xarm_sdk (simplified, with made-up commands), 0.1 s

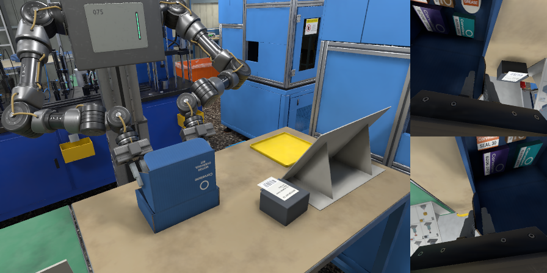R 586 -82 166, 66 9 -75, -13 99 0, 15. L 569 142 164, 67 1 -74, -1 100 1, 19. Base. Camera 1286 -211 633, -81 39 -43, 45 89 -4
right.set_servo_cartesian([585.8, -82.0, 166.3, 179.8, 41.7, -172.6])
right.set_gripper_position(114)
left.set_servo_cartesian([569.2, 142.2, 164.2, 179.6, 41.9, -179.7])
left.set_gripper_position(146)
base.move(0.0, 0.0, 0.0)

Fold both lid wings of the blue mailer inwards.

right.set_servo_cartesian([574.6, -92.1, 171.0, 180.0, 41.5, -164.5])
right.set_gripper_position(161)
left.set_servo_cartesian([557.3, 151.5, 170.3, 179.6, 41.9, -187.4])
left.set_gripper_position(177)
